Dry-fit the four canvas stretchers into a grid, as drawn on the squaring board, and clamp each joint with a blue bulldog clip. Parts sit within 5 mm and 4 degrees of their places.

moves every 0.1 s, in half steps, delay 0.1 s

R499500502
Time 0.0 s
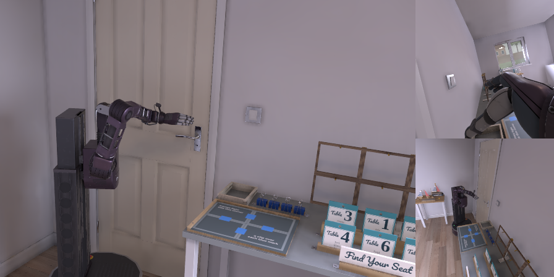C514 R477604743578539548562460432081t513490603i518589604m503590605r489590602l476588586e408582677

R499498502
R501492502e500492500
R501484502e500482500
R501474502e500472500
R499468502e500466500
R499460502e500460500
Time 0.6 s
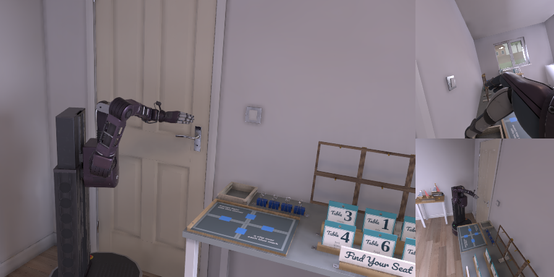C514 R477600743578539548562460432081t513490603i518589604m503590605r489590602l476588586e408577677

R499452502e499456498
R499442502e499454498
R499446502e499454498
R501450502e499454498
R501454502e500454500
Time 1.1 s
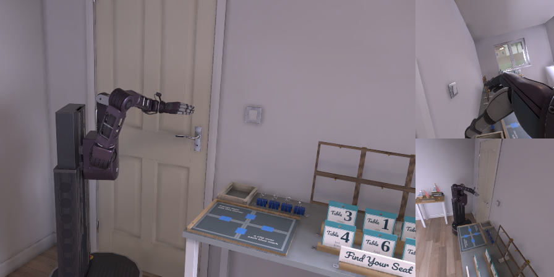C514 R477586743578539548562460432081t513490603i518589604m503590605r489590602l476588586e407566676

R501454502e500454500
R499456502e500454500
R499454502e500454500
R499454502e500454500
R499454502e500454500
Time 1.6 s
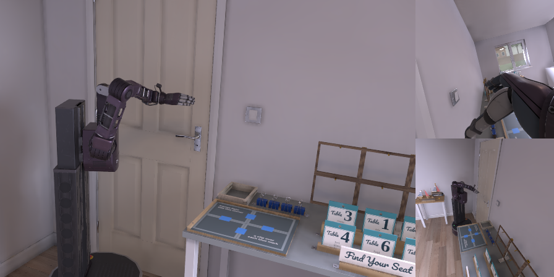C514 R477576743578539548562460432081t513490603i518589604m503590605r489590602l476588586e407555676

R501456502e500454500
R501458502e500454500
R499454502e500454500
R499454502e500454500
R499456502e500454500
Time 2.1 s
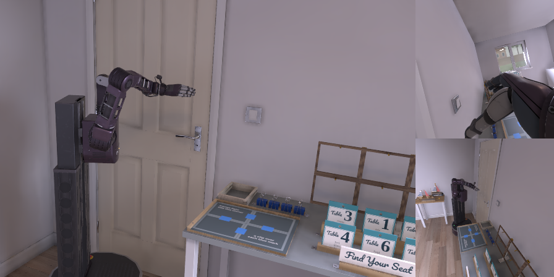C514 R477563743578539548562460432081t513490603i518589604m503590605r489590602l476588586e407543676

R501454502e500454500
R499450502e499454498
R499452502e500454500
R499454502e500454500
R501458502e500454500
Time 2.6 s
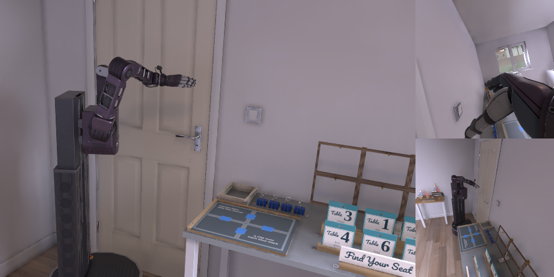C514 R477553743578539548562460432081t513490603i518589604m503590605r489590602l476588586e407532676

R501456502e500454500
R499456502e500454500
R499452502e500454500
R499454502e500454500
R499454502e500454500
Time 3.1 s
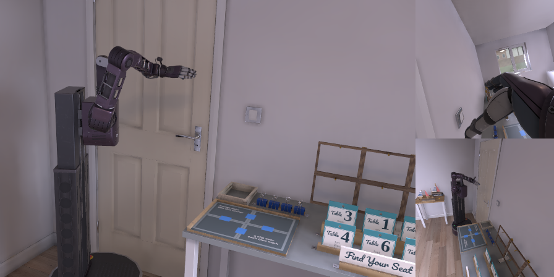C514 R477542743578539548562460432081t513490603i518589604m503590605r489590602l476588586e407521676

R499454502e500454500
R499454502e500454500
R501454502e500454500
R501458502e500454500
R501460502e502454501
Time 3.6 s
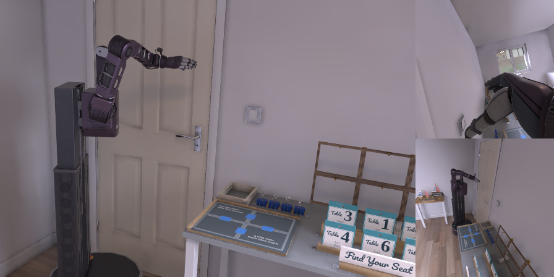C514 R477531743578539548562460432081t513490603i518589604m503590605r489590602l476588586e407509676

R499468502e503458503
R499476502e502468501
R499488502e501482502
hold
hold
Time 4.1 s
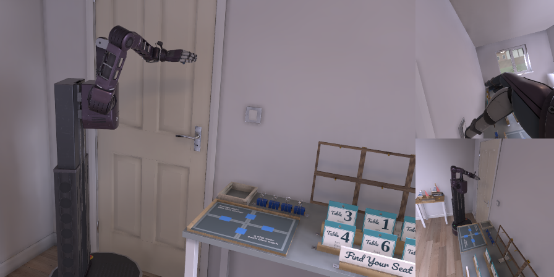C514 R477525743578539548562460432081t513490603i518589604m503590605r489590602l476588586e408503677

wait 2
R499500504501500502500
R502506508503498503500
R505516511507496509500
R508528514510494514500e529514492
R509536516516492518500e540518488
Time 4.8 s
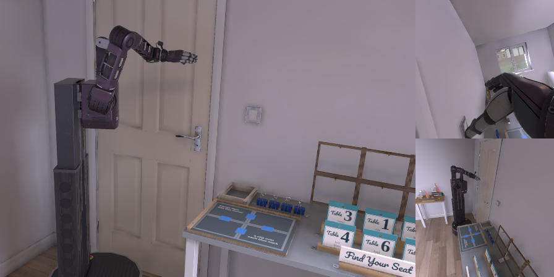C514 R478527744576541551564465432081t513490603i518589604m503590605r489590602l476588586e411504676

R509544518519492522500e548524486
R510552520522490525500e554528486
R509560524525490530500e560536485
R507564525531490535500e565542481
R507566525534492540500e569550480
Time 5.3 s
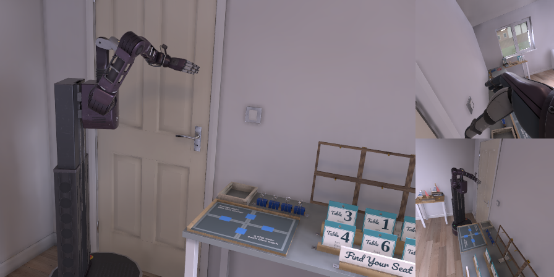C514 R480540749563545564574492433081t513490603i518589604m503590605r489590602l476588586e424512673

R507570523537492543500e572560477
R504572522540494547500e572570475
R504576520543496550500e571582473
R502576516545500554500e569590472
R503574512547504555500e564600469
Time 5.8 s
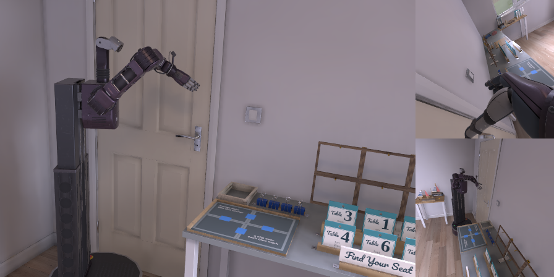C514 R481557755542540581570543443081t513490603i518589604m503590605r489590602l476588586e442529667

R502574506548508559500e557608465
R502576499549512563500e548618463
R504574493550516565500e536622460
R506576486550520565500e526628459
R508578477548524565500e513630457
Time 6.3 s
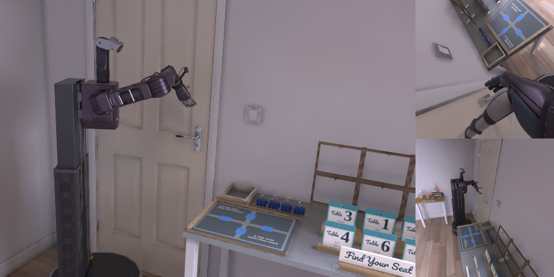C514 R482575755535522591529590467081t513490603i518589604m503590605r489590602l476588586e453558658

R510582470547528568500e500632456
R510584462542530567500e485628456
R508586456540534568500e473620458
R506590448538538566500e460616455
R504592441536540567500e447608455
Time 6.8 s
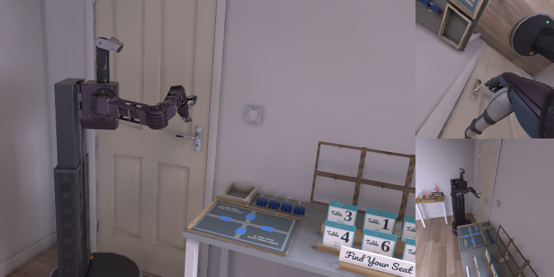C514 R486598744552511585464593510081t513490603i518589604m503590605r489590602l476588586e448589647

R500596434531540564500e437600454
R497596430526540563500e428590454
R491598426523542560500e423578456
R484598423521542558500e418566455
R478594423518542555500e417552457
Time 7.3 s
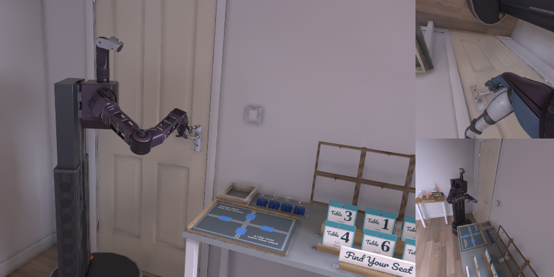C514 R486620727568524569434561544081t513490603i518589604m503590605r489590602l476588586e431610636

R472588425513540552500e418542461
R468584424510540549500e421530462
R464580427509538547500e423520464
R463572429508536543500e428510467
R462564432505532540500e433504469
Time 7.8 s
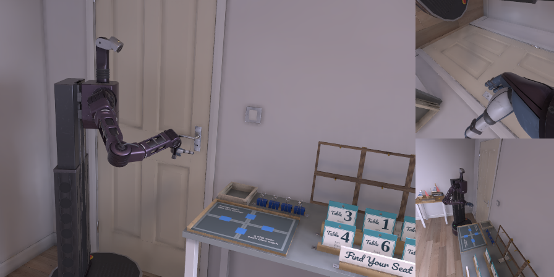C514 R479642707573548549435525572081t513490603i518589604m503590605r489590602l476588586e412617627

R461556436502530535500e438498472
R463548444501528531500e445494476
R465542450502524529500e452490478
R466536456501522525500e459488481
R470532461500518523500e464488483
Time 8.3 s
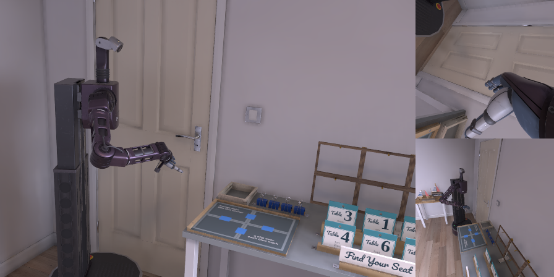C514 R468656690566568532451505587081t513490603i518589604m503590605r489590602l476588586e398616621

R474526468499516519500e471488487
R478520475498512515500e478490490
R484514480499510511500e483492492
R488510487500506508500
R491506492500504506500
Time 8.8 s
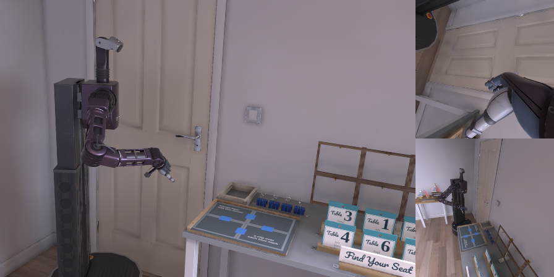C514 R463661684560575526460500592081t513490603i518589604m503590605r489590602l476588586e393614619

R498502499499502502500
hold
hold
R499500502
hold
B501500500
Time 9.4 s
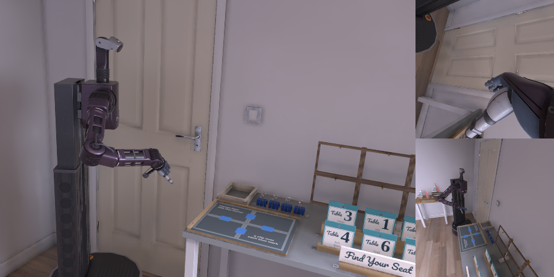C514 R463661683559577525461500592081t513490603i518589604m503590605r489590602l476588586e393613618

B507500499
B517499498
B528498497
B537498496
B545498494
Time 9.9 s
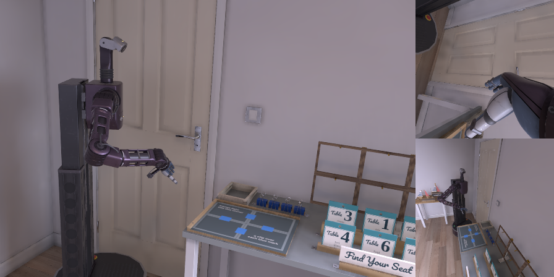C514 R475661682560577525462500592081t513490603i518589604m503590605r489590602l476588586e402613618

B553497493
B558496493
B564496492
B568496492
B570496492
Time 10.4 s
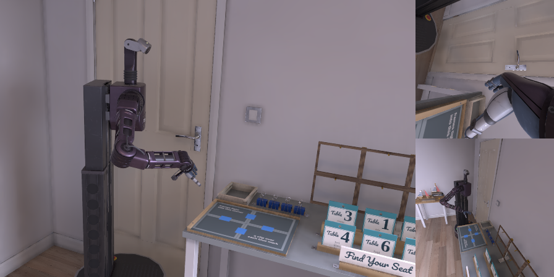C514 R506661680560577523465500594081t513490603i518589604m503590605r489590602l476588586e431613618

B571496492
B570496491
B567496491
B563497492
B558497493
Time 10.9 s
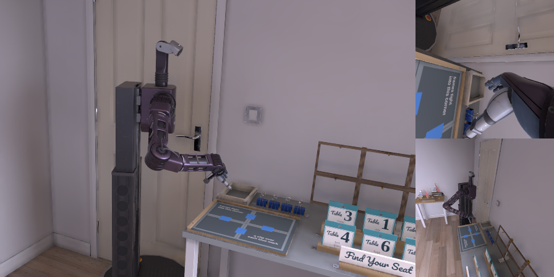C514 R541662676561577521467500595081t513490603i518589604m503590605r489590602l476588586e464613617

B552497494
B544497495
B535498496
B526499497
B516500498
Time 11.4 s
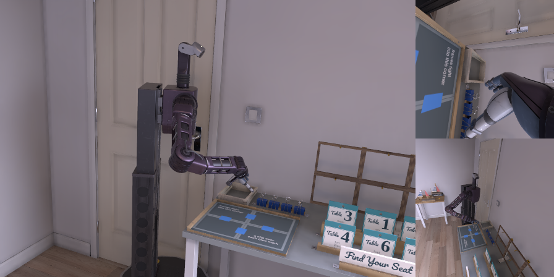C514 R559662674561577520469500595081t513490603i518589604m503590605r489590602l476588586e483613615

hold
hold
hold
hold
hold
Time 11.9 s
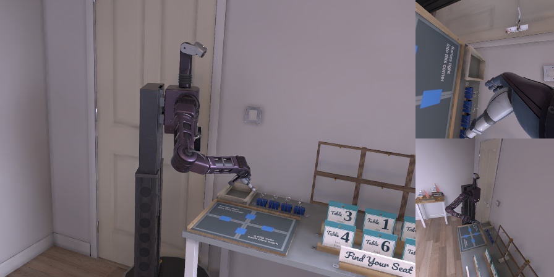C514 R559661674561577520469500595081t513490603i518589604m503590605r489590602l476588586e485613615

hold
hold
hold
hold
Ri499500500m500493500r500498500
Ri497500500m500474495r500479500l501492504
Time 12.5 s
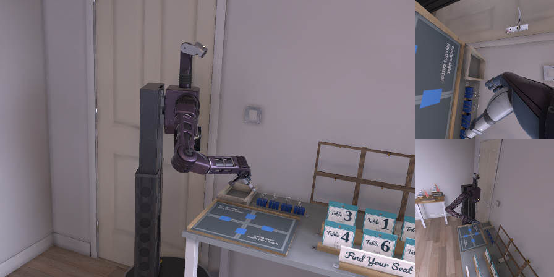C514 R560661674561577520469500595081t513490603i518589604m503589605r489590602l476588586e485613615

Ri496500500m501456478r501454487l503466504
Ri496500500m502458461r502451465l506448486
Rm501476464r502469455l505457464
Rm501492480r501491470l503480464
Rm500498493r500499487l500498477
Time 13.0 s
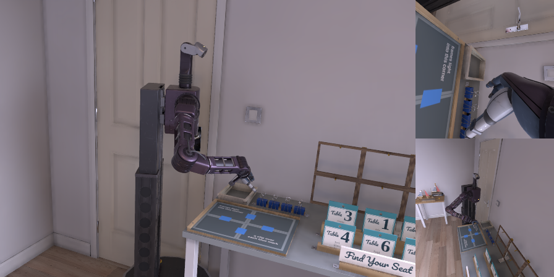C514 R560661674561577520469500595061t513489603i513589604m505537564r491534560l482532559e485613615

Rm500499498l500500494
R500502506t500506501i500490501r500499498l500501497
R502506520500494500500t500512501i500484501
R505514538502488501500t500515501i500485501
R509520554502478501500t500512500i500487500
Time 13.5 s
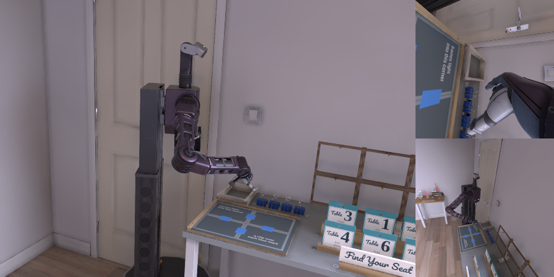C514 R560662676561577522467500594045t513498605i513576605m505536562r491534556l482533551e486616617

R512526565505470503500t500512500i500487500
R514526569505464503500t500513500i500489500
R512526569505462503500t500511500i500495500
R512526569505460503500t500502500i500496500
R512526569506460505500t501513497i502483496m500500498r500500498l500500498
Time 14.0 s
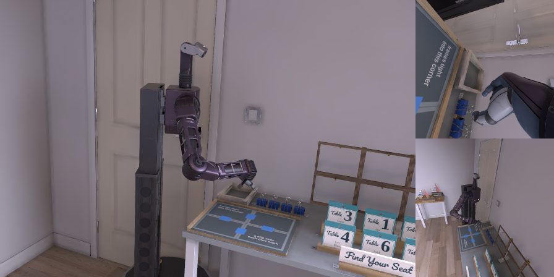C514 R562669692551576540443495582020t513516605i513561605m505536562r491534556l482533550e499628629

R512526569504462505500t500504499i500495499m500501500r500500499l500500499e571518552
R512526569504462505500t501517496i502487496m500500498r500500498l501500498e576504549
R511526568504462505500t499496501i499509502m500500501r500500501l501500501e581494550
R512528569504462505500e583490557
R512526569503464503500e581488564
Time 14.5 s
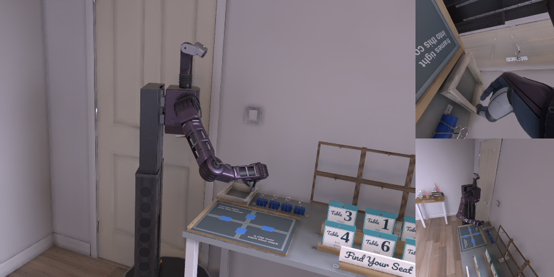C514 R565675710531576557419489558007t513525603i514553604m505536561r491533555l482533549e519629642

R511524566501468504500e573486566
R510520555501476504500e556488559
R506516542501486502500e540490545
R502508522
R498502509500498500500
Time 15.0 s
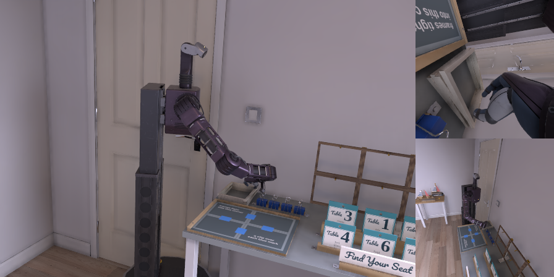C514 R567681723515576563409486539017t512519604i513560605m505536562r491534556l482533550e531627655

hold
hold
hold
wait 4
R499500502
hold
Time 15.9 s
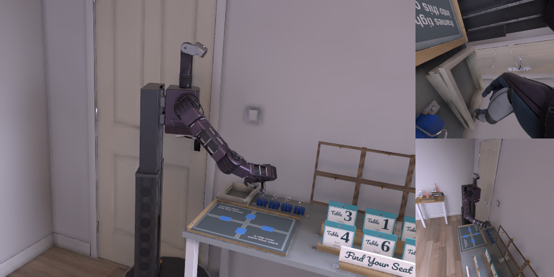C514 R567681724515576563409486539017t512519604i513560605m505536562r491534556l482533550e531627655

hold
R499498502
hold
R499500502
R502514506e506498507
R503528510e513496517
R506538513e516496527
R506542513e514500533
R505540511e510504535
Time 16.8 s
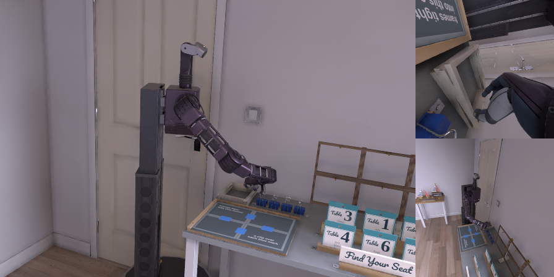C514 R568686725515576564409486539017t512519604i513560605m505536562r491534556l482533550e534626660

R502532508e504506530
R502518506e501504518
Re498502507
hold
hold
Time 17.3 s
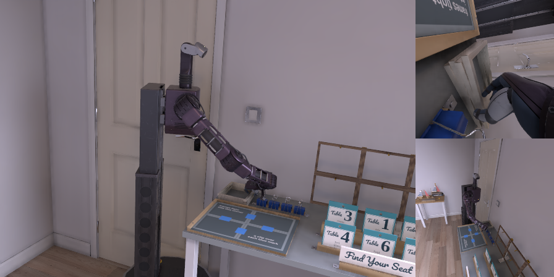C514 R569692726515576564409486539017t512519604i513560605m505536562r491534556l482533550e535627665

Rt500505500i499495500
hold
Ri500494500
Rt500504500i501494500
Ri501494500
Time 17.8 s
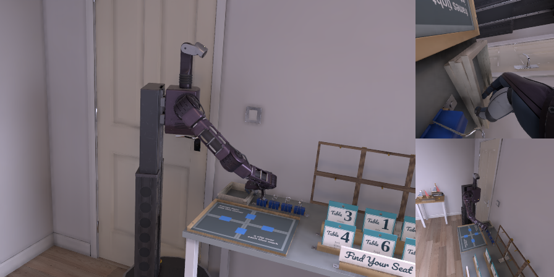C514 R569692726515576563409486539008t512524604i513553606m505536562r491534556l482533550e535627665

Rt500503500i500494500
Rt500504500i500494500
Rt500504500i501494500
Rt500502500i500497499
Rt501504499i501494498r500500499
